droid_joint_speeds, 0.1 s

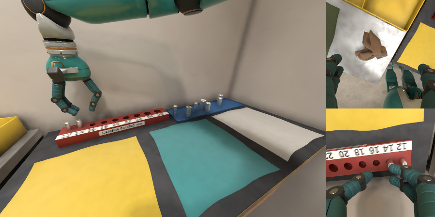R joints 93 39 -82 72 91 -80 -14, 564 -113 937, 8 -2 -100, 41 91 2, 27, tips 0 -22 146, 12 22 147, -12 22 147. L joints 95 68 -55 101 -73 108 -31, 425 225 1142, 0 0 -100, 0 -100 0, 126, tips 0 75 145, 12 -74 147, -12 -74 147. Torso joints 487. Base. Head -46 25. Camera 172 -66 1077, 63 -65 -42, -72 -70 0

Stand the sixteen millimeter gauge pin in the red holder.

[-0.15, 0.59, 0.07, 0.58, 0.02, -0.04, -0.12, 0.79, 0.000, 0.000, 0.000, 0.000, 0.000, 0.000, 0.000, 0.000, 0.000, -0.01, 0.02, 0.00, 0.01, 0.00, -0.01, -0.01, 0.00, 0.000, 0.000, 0.000, 0.000, 0.000, 0.000, 0.000, 0.000, 0.000, 0.001, 0.000, 0.000, 0.00, 0.00, 0.00]
